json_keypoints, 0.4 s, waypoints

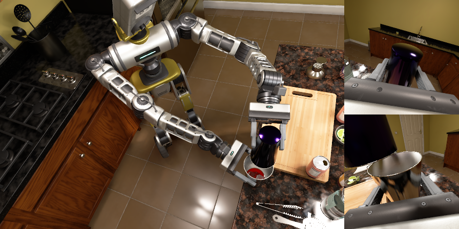R 724 162 116, 84 51 -17, 52 -85 0, 82. L 709 181 301, 81 -56 -18, -56 -83 0, 64. Camera 914 -52 952, -56 4 -83, 37 90 -21
{"right": {"points": [622.7, 100.6, 136.6, 697.1, 205.6, 115.9, 750.1, 118.6, 115.6]}, "left": {"points": [611.9, 248.2, 322.0, 685.7, 146.9, 300.8, 733.0, 216.1, 300.8]}}

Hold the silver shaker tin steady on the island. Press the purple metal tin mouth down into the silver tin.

{"right": {"points": [622.2, 100.7, 137.4, 699.4, 201.3, 116.8, 746.9, 123.1, 116.7]}, "left": {"points": [626.6, 226.9, 315.9, 702.5, 129.1, 294.8, 744.6, 189.6, 294.7]}}
